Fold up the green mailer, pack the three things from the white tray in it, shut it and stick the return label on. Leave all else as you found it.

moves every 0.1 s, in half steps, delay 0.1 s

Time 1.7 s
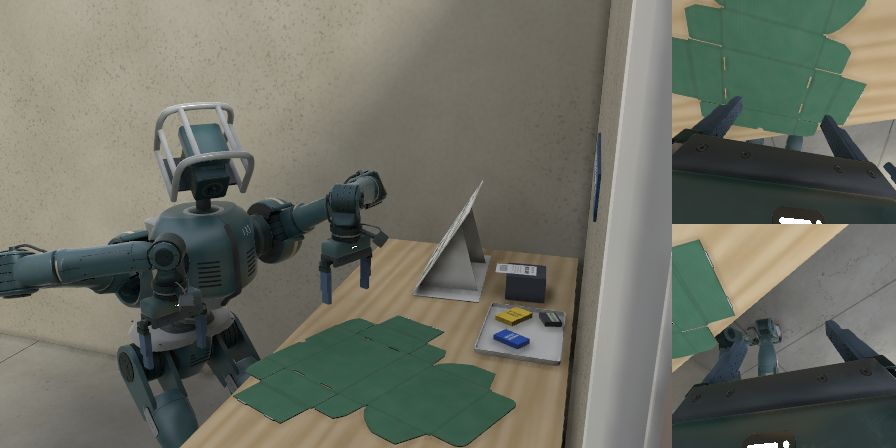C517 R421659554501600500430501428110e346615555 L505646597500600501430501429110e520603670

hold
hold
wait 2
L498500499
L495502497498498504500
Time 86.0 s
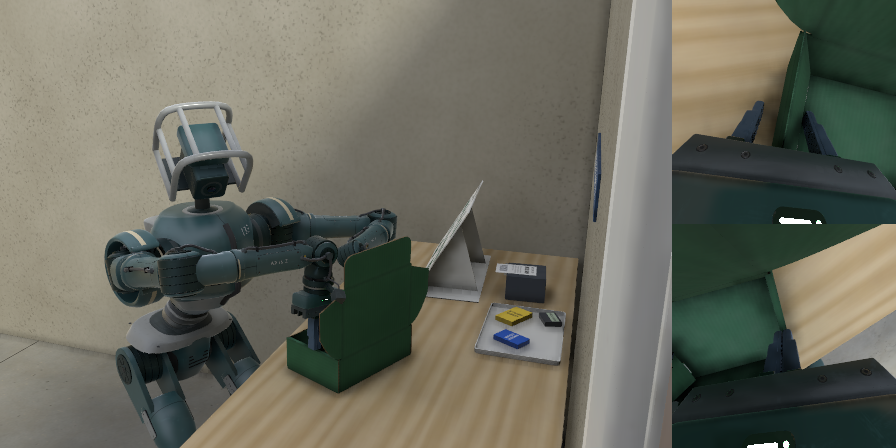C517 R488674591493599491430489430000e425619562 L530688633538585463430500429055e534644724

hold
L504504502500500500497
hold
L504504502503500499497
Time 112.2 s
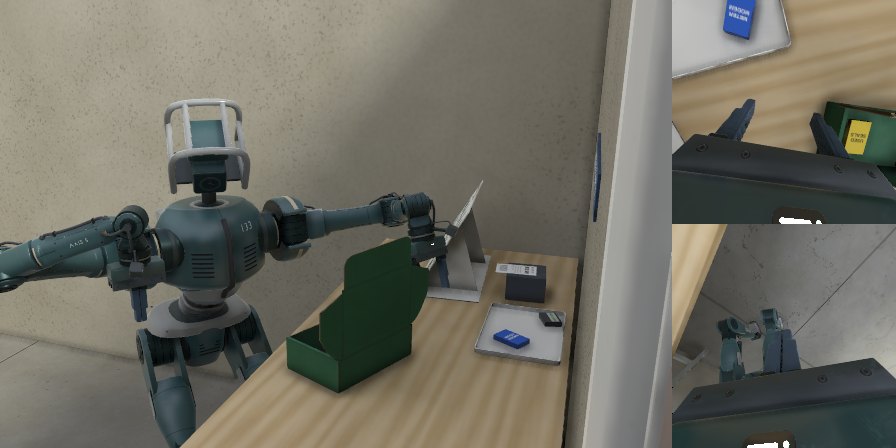C517 R395654587500600500414500448000e324625585 L565664646520595476424500435078e543634730

L628526484501502498500
L624532469501504498500
L618534460
L602532457501502498500
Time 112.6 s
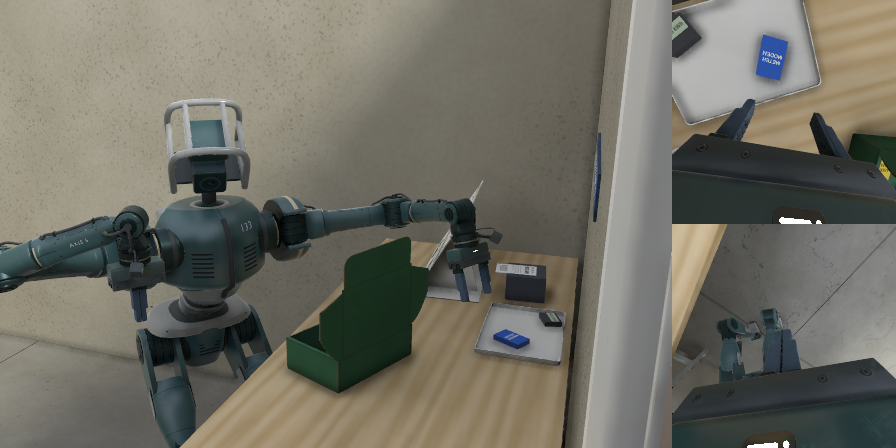C517 R395654587500600499414500448000e324625585 L591669644519595476423499437078e545633721

L578526461
L543514474
L515504487
hold
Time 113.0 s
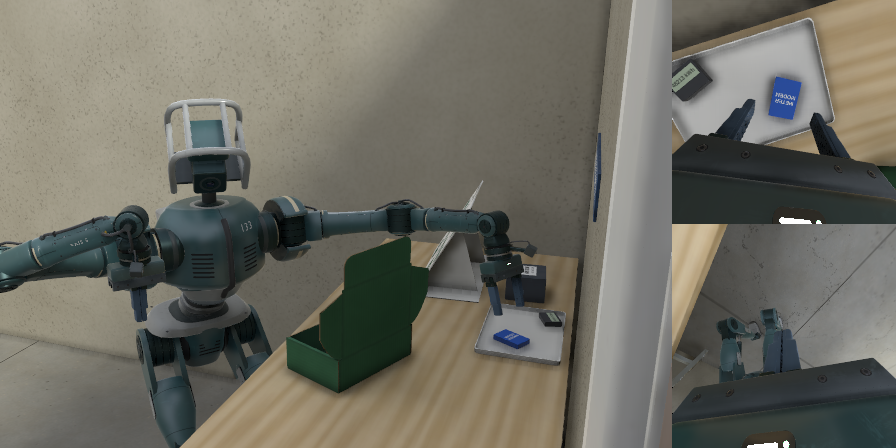C517 R395654586500600499414500448000e324625585 L608674637519595476422499437078e547633705

hold
hold
hold
hold
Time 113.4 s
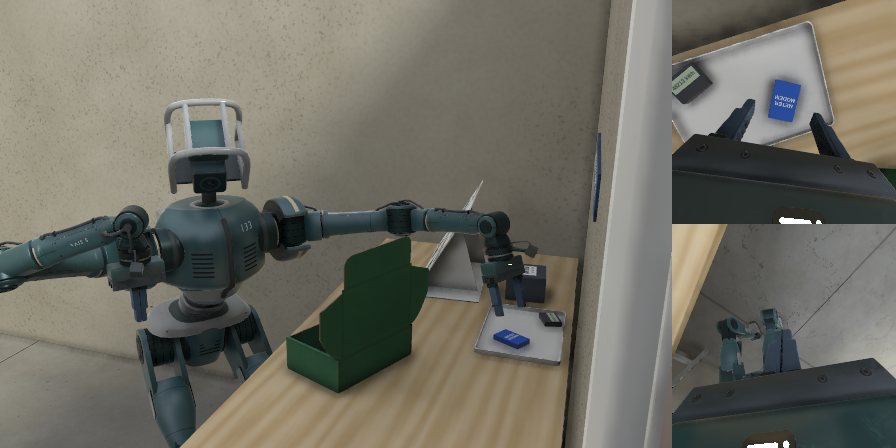C517 R395654587500600500414500448000e324625585 L608674637519595476422500437078e547633704

L503528493
L504556486
L505566485500502500500
L503556488
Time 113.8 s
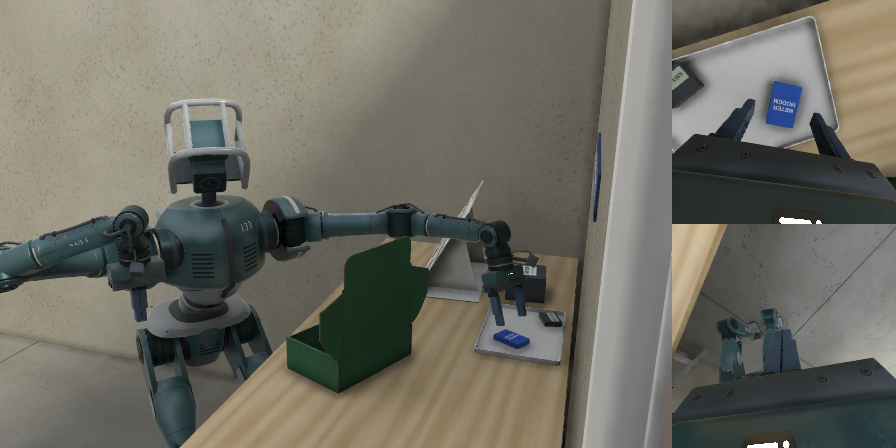C517 R395654587500600500414500448000e324625585 L609682635519595476422500437078e547635703

L503548495e498512495
L501542498e503508499
L500524500
L500508500
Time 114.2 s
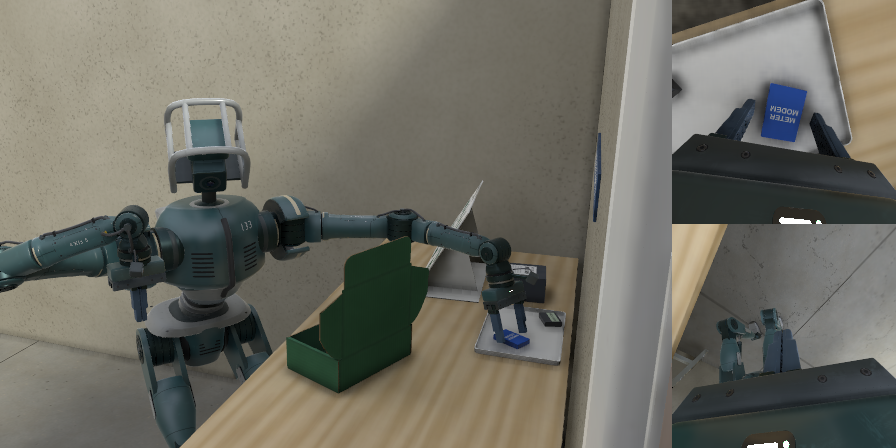C517 R395654587500600499414500448000e324624585 L609691634519595476422500438078e547638702

hold
L500500500500500500497
L500500500
hold
L500500500500500500497
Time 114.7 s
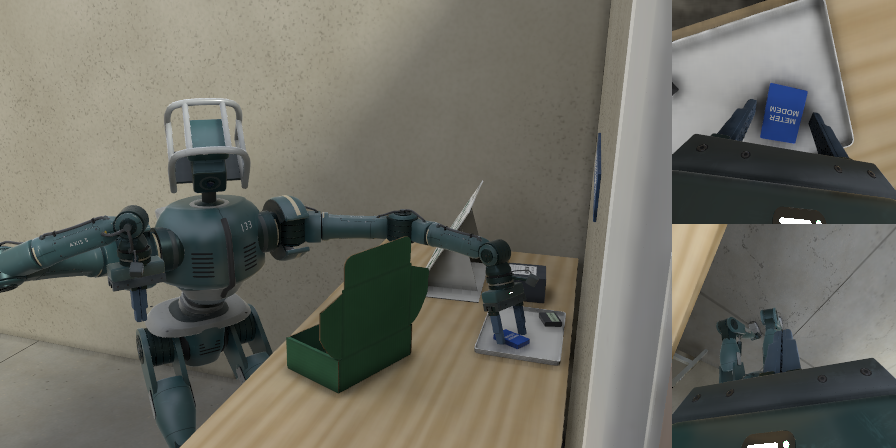C517 R395654587500600500414500448000e324624585 L609692634519595476422500438075e547638702

hold
L500500500500500500497
hold
L500500500500500500497
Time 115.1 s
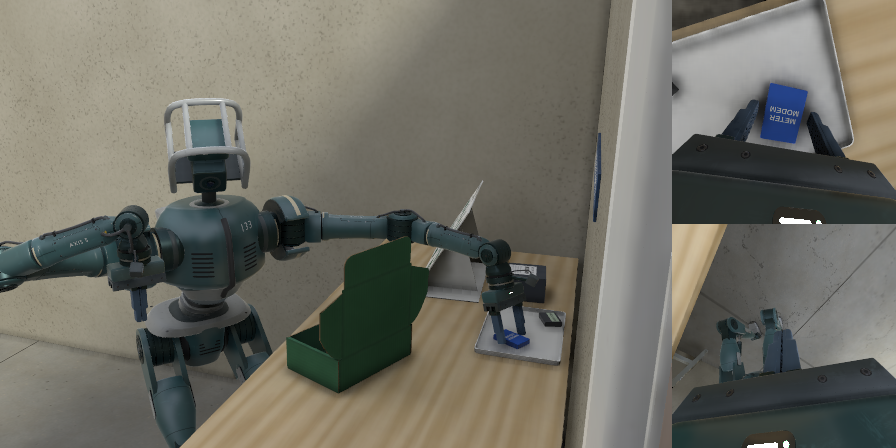C517 R395654587500600500414500448000e324624585 L609692634519595476422500438069e547638702

hold
L500500500500500500497
hold
L500500500500500500497
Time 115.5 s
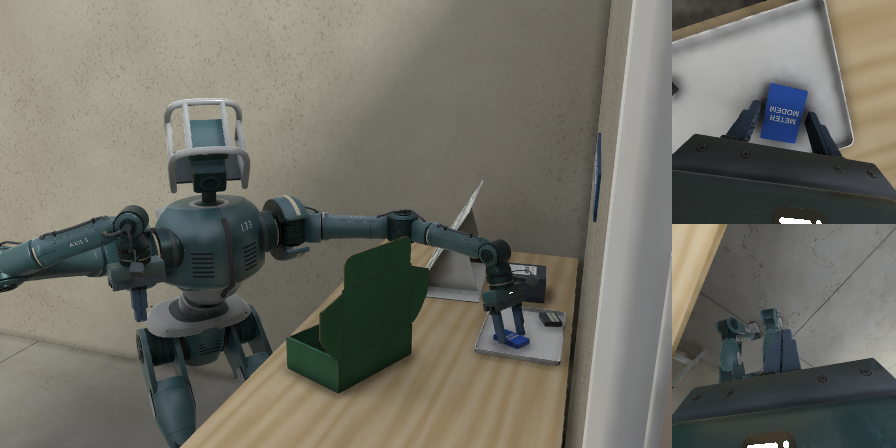C517 R395654587500600500414500448000e324624585 L609692634519595476422500438063e547638702

hold
L500500500500500500497
hold
L500500500500500500497
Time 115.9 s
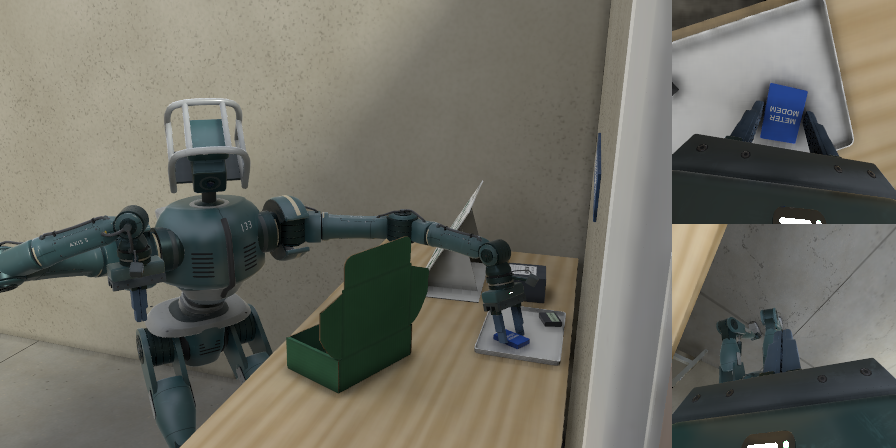C517 R395654587500600500414500448000e324624585 L609692634519595476422500438057e547638702

hold
L500500500500500500497
hold
L500500500500500500497
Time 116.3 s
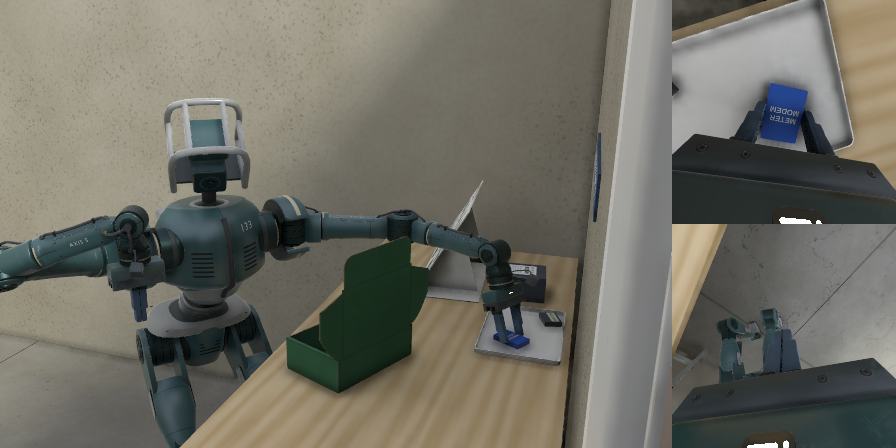C517 R395654587500600500414500448000e324624585 L609692634519595476422500438051e547638702

hold
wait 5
L494470504
L482442509502500501500
L449440525502500501500
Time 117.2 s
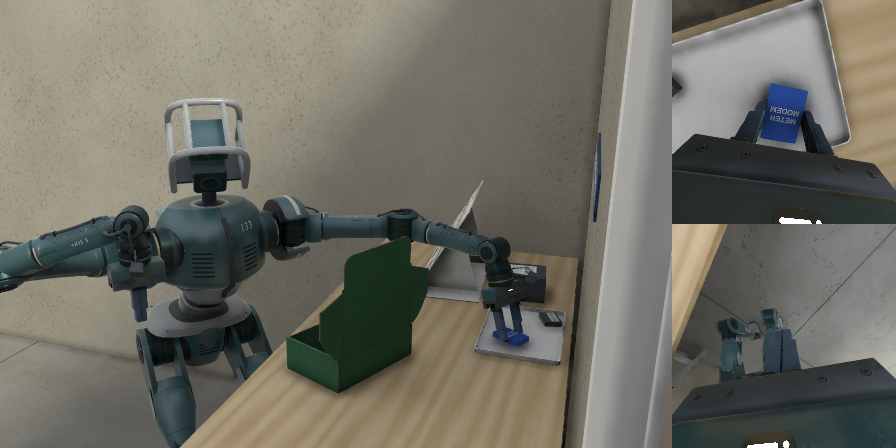C517 R395654587500600500414500448000e324624585 L609688634519595476422500438050e547638703

L416456538504500502500
L398466550505498504500
L392468547505498504500
L389468541505500504500
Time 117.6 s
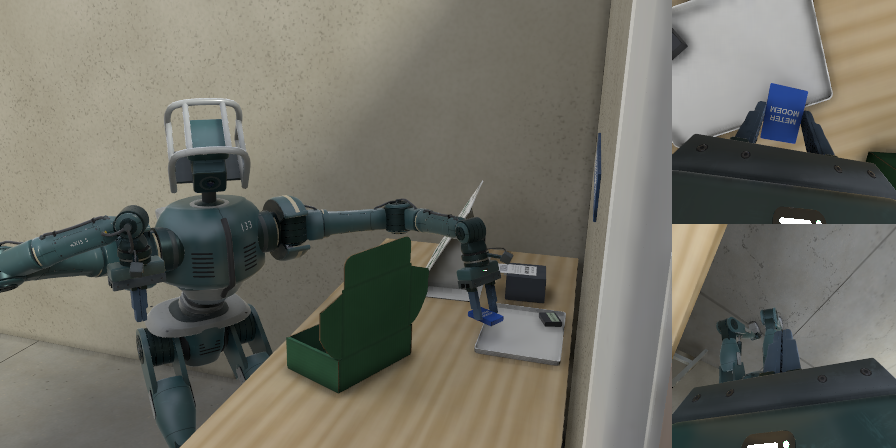C517 R395654587500600500414500448000e324624585 L591679643518596479422501437050e546635718

L386468533505500504500
L383468525505500504500
L382470516505498504500
L383474501505498504500
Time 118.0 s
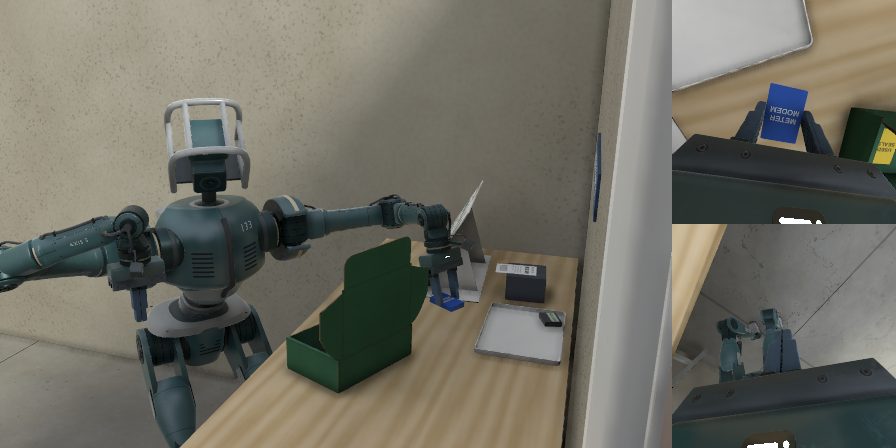C517 R395654587500600500414500448000e324624585 L568672649517597481422501437050e542635730

L382476483505498504500
L388480461503496503500e512480455
L395484441501496503500e518472433
L405490423499494502500
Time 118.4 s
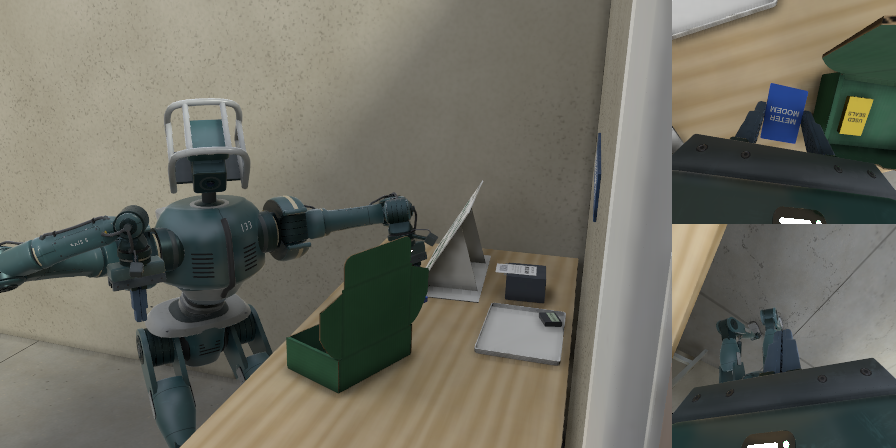C517 R395654587500600500414500448000e324624585 L544667645516597484424502435050e543634728

L412498413498494499500
L418502409495494497500
L421502413491494496500
L427500429489494495500e494482413
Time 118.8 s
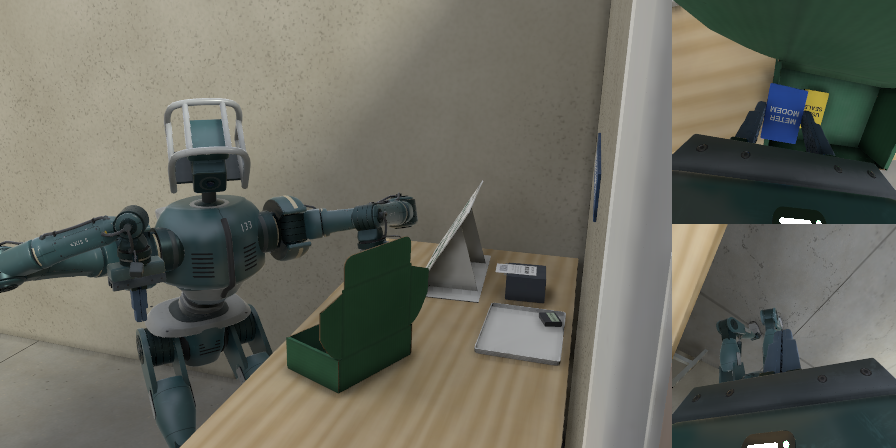C517 R395654587500600499414500448000e324624585 L526667627518597483427501432050e546628707

L439500450492494494500e491480434
L464500472
L487500490
hold
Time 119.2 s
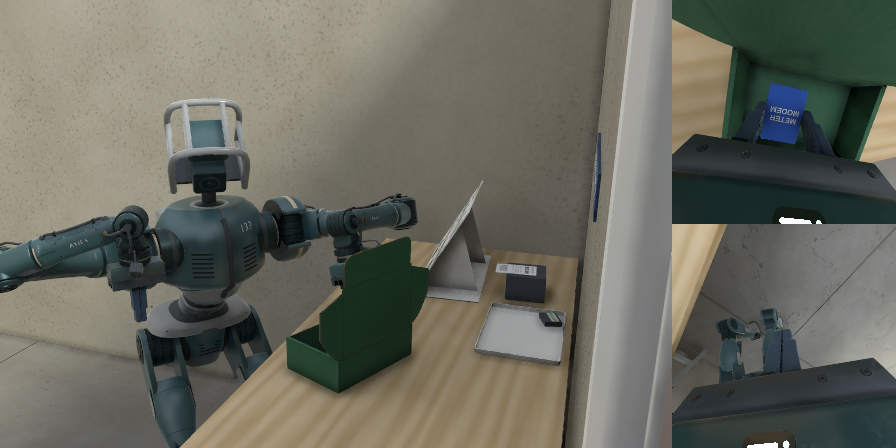C517 R395654586500600500414500448000e324625585 L516667618522595479429501429050e545625692

hold
hold
L499526502
L502552501
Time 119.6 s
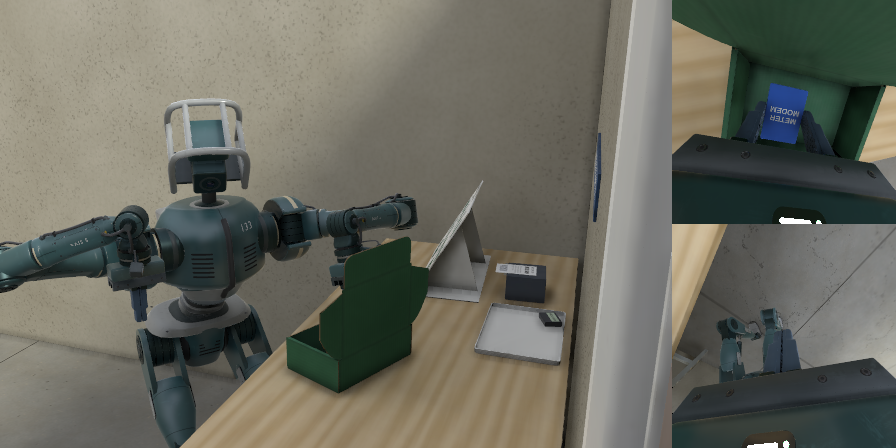C517 R395654587500600500414500448000e324625585 L516667618522595479429500429050e545625692

L502572501
L502572501498500499500
L501560503
L502546501
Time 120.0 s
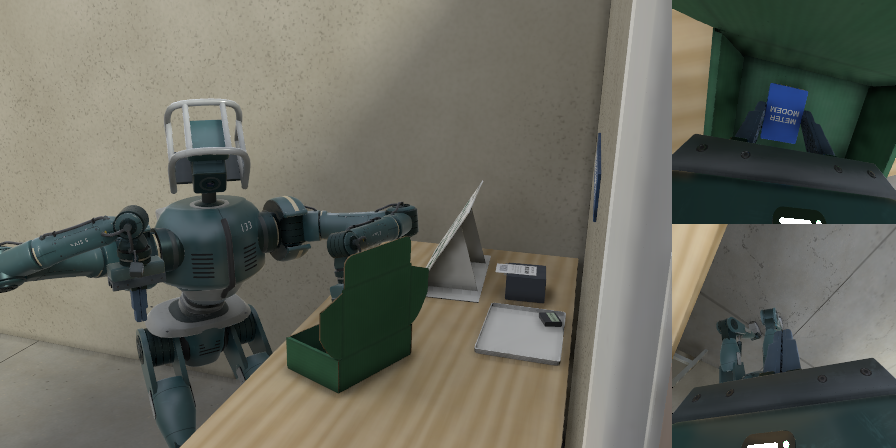C517 R395654587500600500414500448000e324625585 L516681618522595478429500429050e546631693

L500536500
L500528500
L500516500
L500504500500500500512
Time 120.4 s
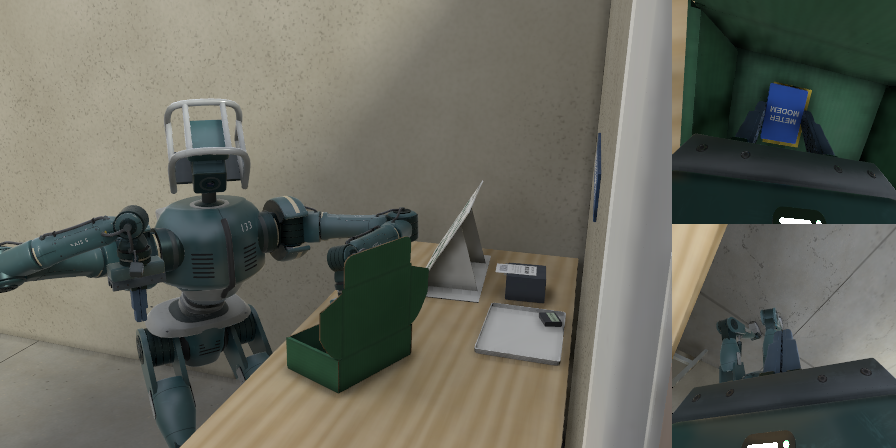C517 R395654587500600500414500448000e324625585 L516688618522595478429500429050e546634693

hold
hold
hold
hold
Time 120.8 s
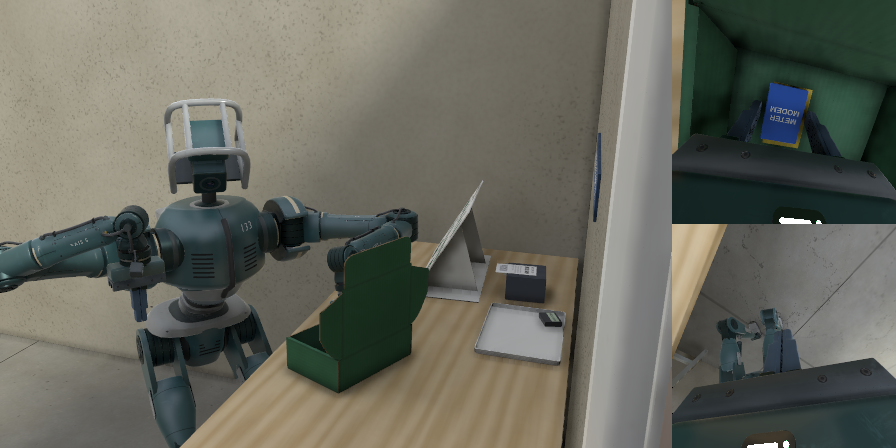C517 R395654587500600500414500448000e324625585 L516689618522595478429500429062e546635693

hold
L500466500
L500430500500500500518e497466501
L501406507500498500500e495454502
L506406520503494499500
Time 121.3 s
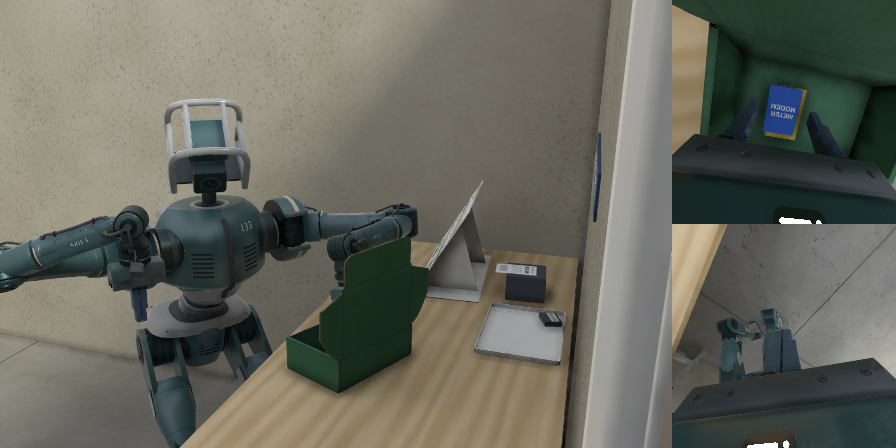C517 R395654587500600500414500448000e324625585 L516679618522595478429500429072e546632693

L524430557506486496500
L547460590511480494500
L575478596512476492500
L595482586510476492500
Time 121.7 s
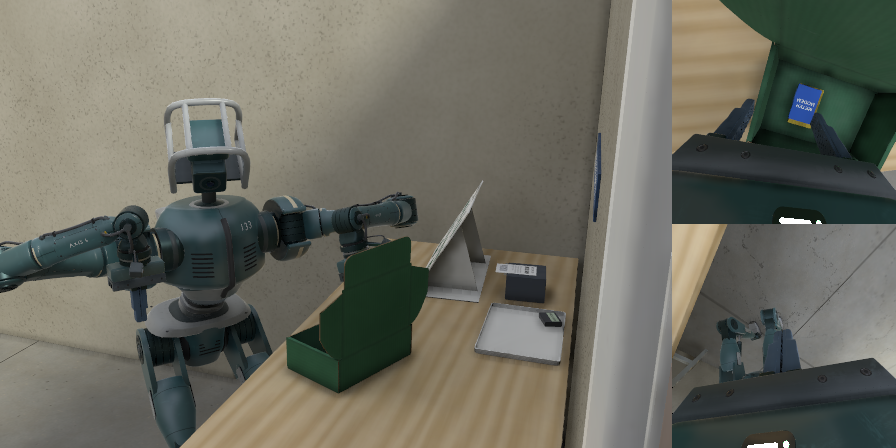C517 R395654587500600500414500448000e324624585 L523666632527595486437506422080e546626701

L609484568506478492500
L615484555503480493500
L620488546501482494500
L623490539501482494500e491506542
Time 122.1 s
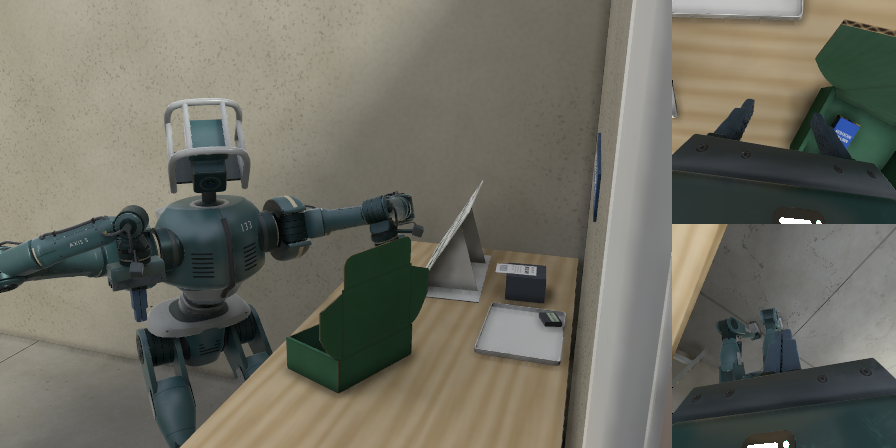C517 R395654587500600500414500448000e324624585 L546663645533594494450512414080e545629717

L624492533499482493500
L623494528499484493500
L624498527497484492500
L626498523496484489500
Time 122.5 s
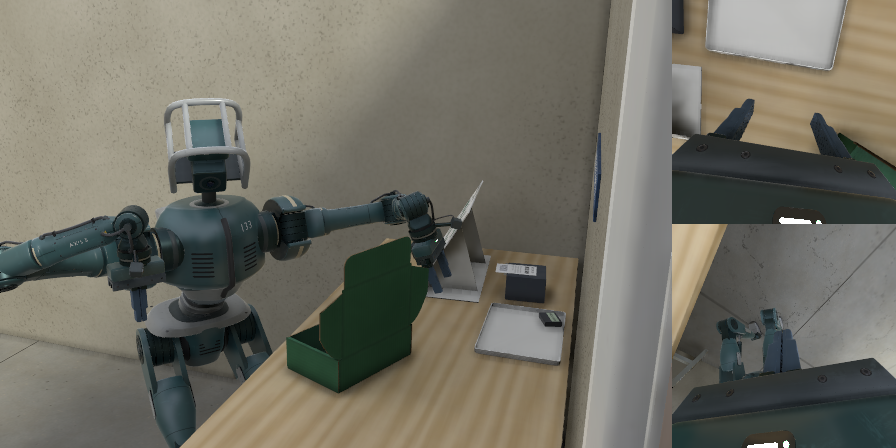C517 R395654587500600499414500448000e324624585 L571661652537593497462513409080e544631725

L627502521496484489500
L628506519494484489500
L629510517492484488500
L627512517492484488500e506494472
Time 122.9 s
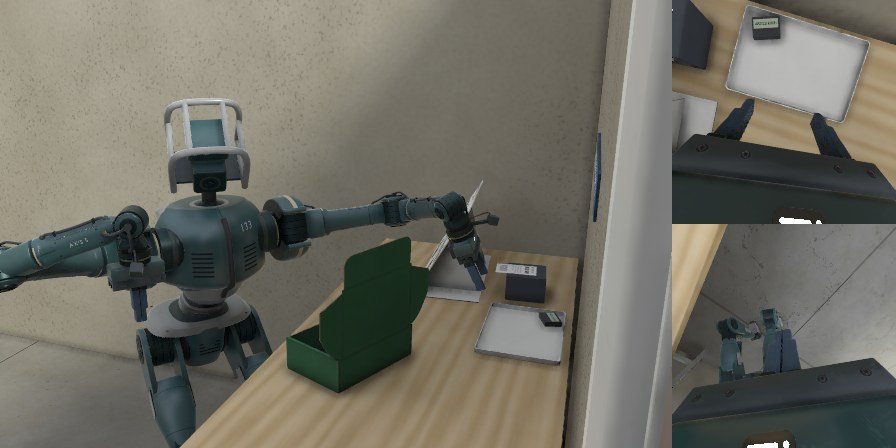C517 R395654587500600500414500448000e324624585 L598662656543590499474512404080e544632724

L627516517491484487500e507494466
L625522516490484484500e507498461
L622532517489482482500e508508455
L617536519489482482500e506506448
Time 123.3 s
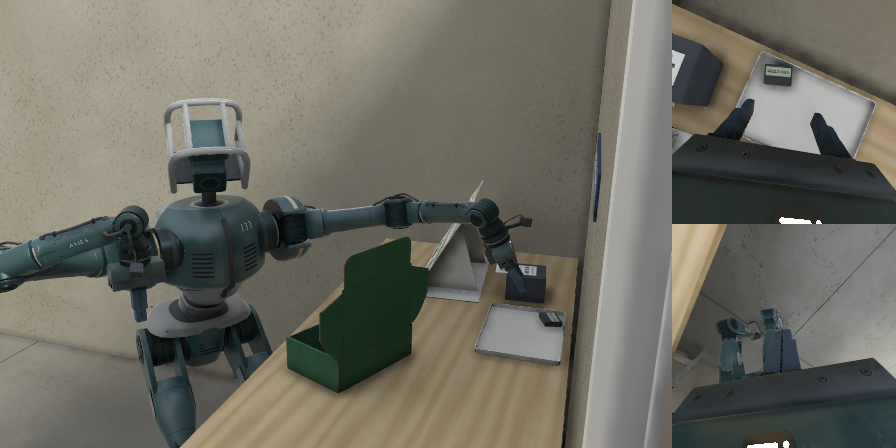C517 R395654587500600499414500448000e324625585 L624666660551586499486507401080e546631717

L599538519489484482500
L577532514491488482500
L543522507
L518508499498498495500
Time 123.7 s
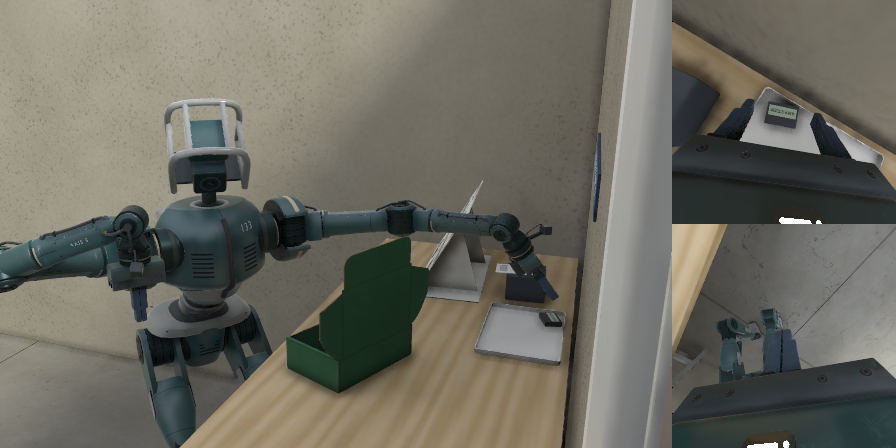C517 R395654587500600499414500448000e324625585 L642673664560580499497501400080e547634707

hold
hold
hold
hold
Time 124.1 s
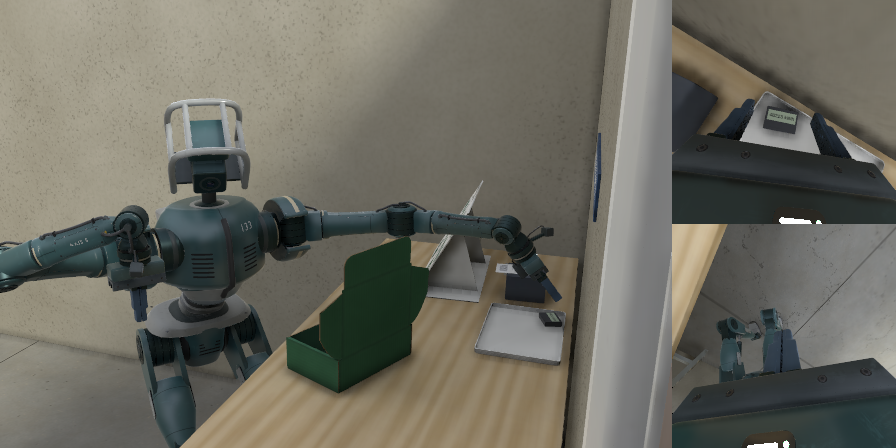C517 R395654587500600499414500448000e324625585 L643673664561579499498500400080e547634706

L498528495
L499556493500502500500
L499566493
L500558496500502500500
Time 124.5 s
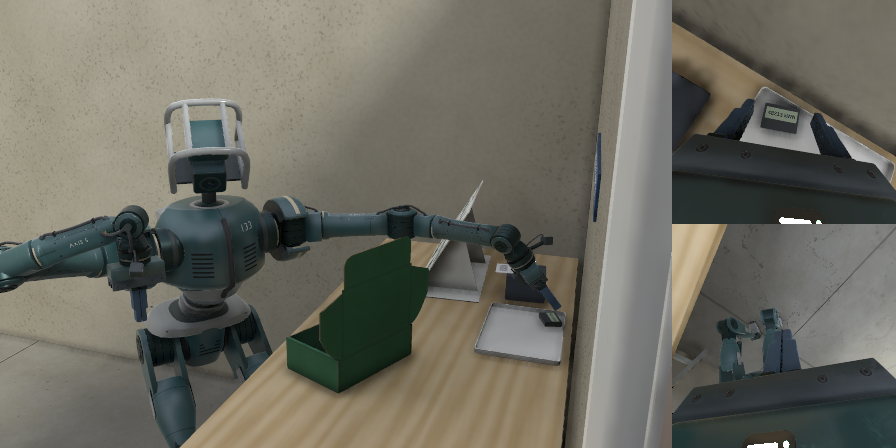C517 R395654587500600500414500448000e324625585 L643681663561579498497501400080e547636706

L500548496
L500540500
L500524500
hold
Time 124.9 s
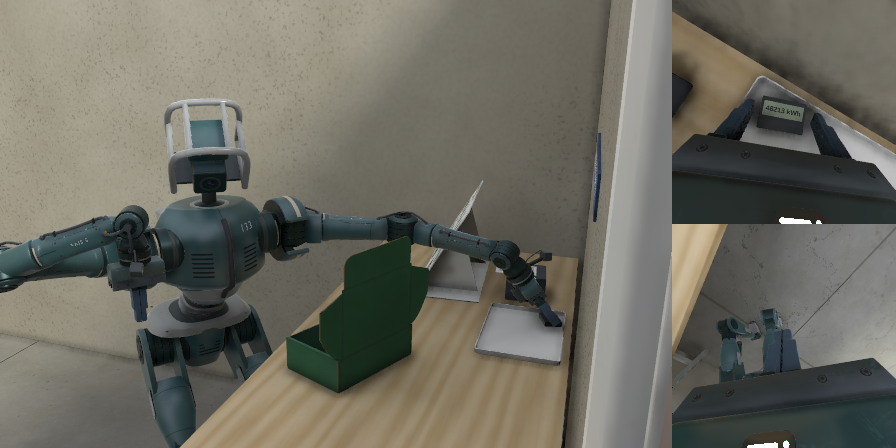C517 R395654587500600500414500448000e324625585 L643691663561579498496501400080e547640705

hold
L500500500500500500497
hold
L500500500500500500497
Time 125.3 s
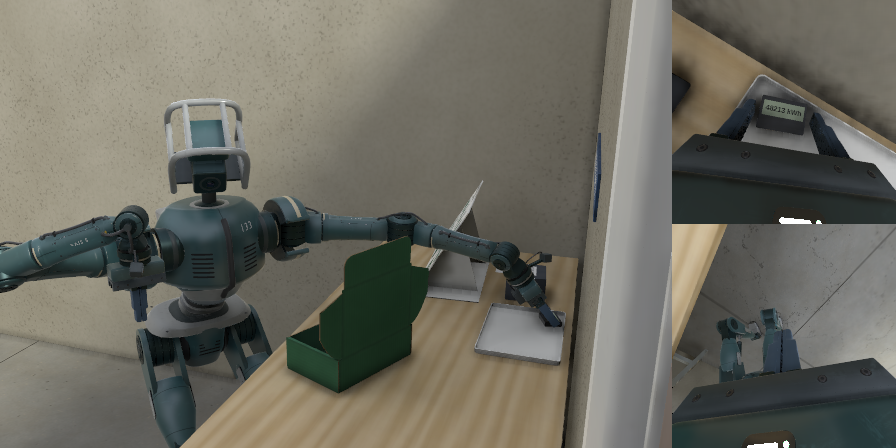C517 R395654587500600500414500448000e324625585 L643691663561579498496500400077e547641705

hold
L500500500500500500497
hold
L500500500500500500497
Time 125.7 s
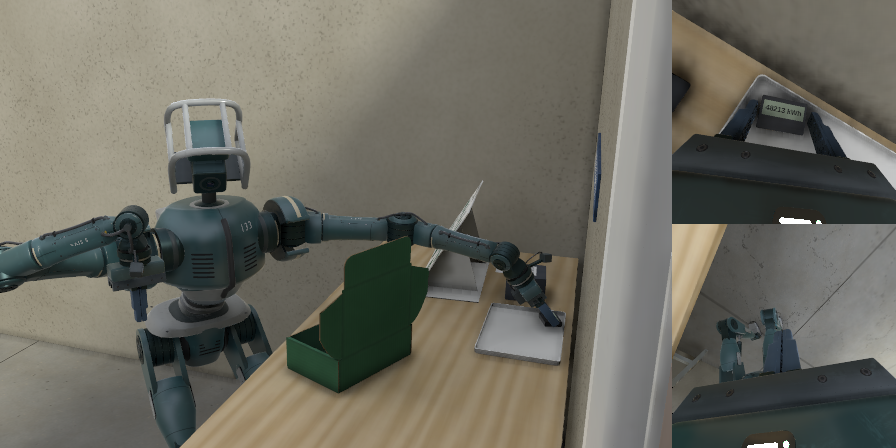C517 R395654587500600500414500448000e324625585 L643691663561579498496500400071e547641705

hold
L500500500500500500497
hold
L500500500500500500497
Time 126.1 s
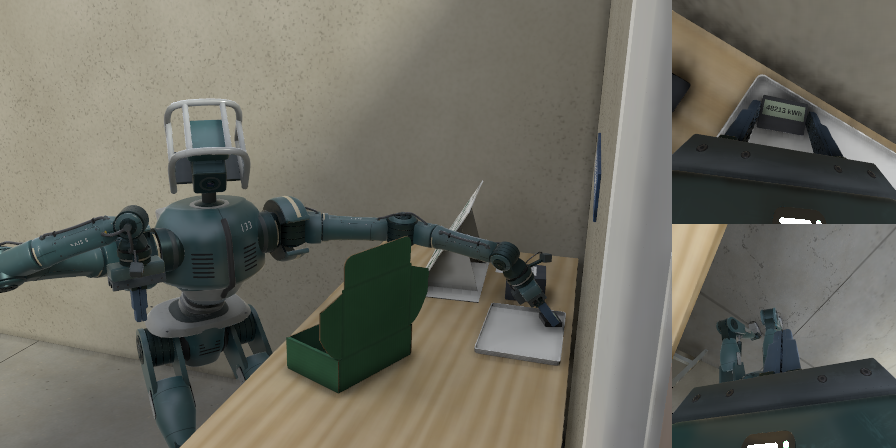C517 R395654587500600500414500448000e324625585 L643691663561579498496500400064e547641705

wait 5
L491470496501502503500
L477444487504506506500
L443444471510514516500
L407466457518522524500e499474517
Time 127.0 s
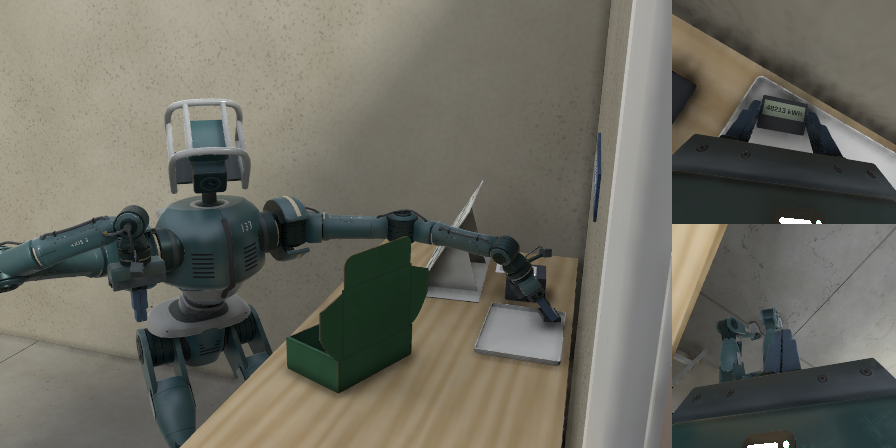C517 R395654587500600500414500448000e324625585 L641685661560580498494501400063e547639706

L386474461520526523500e497478534
L378474474518526519500e496486547
L376476487513522515500e492490556
L375476493510520511500
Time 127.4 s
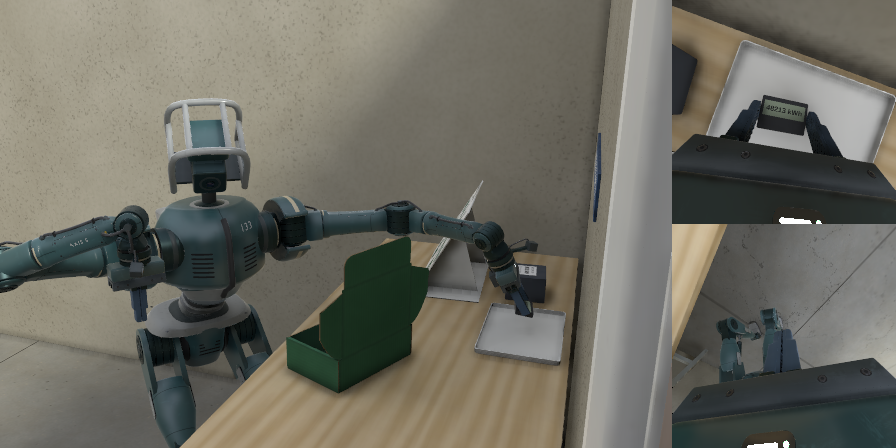C517 R395654587500600500414500448000e324624585 L619678654547588500477512403063e546634713

L374476497507520508500
L376474496505520504500
L375476493503520503500
L374476490501518503500
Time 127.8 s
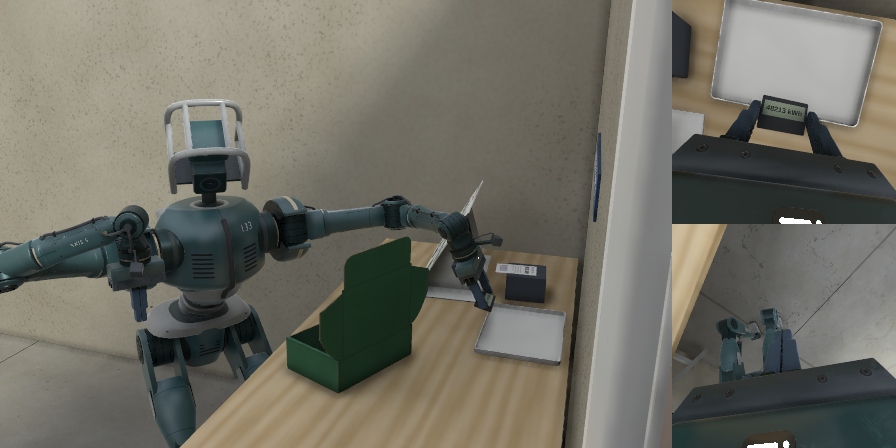C517 R395654587500600500414500448000e324625585 L594673653543590498462516409063e544634724

L376478487497518501500
L376482482496518498500
L378484474495516497500
L377484465492516498500e505488485
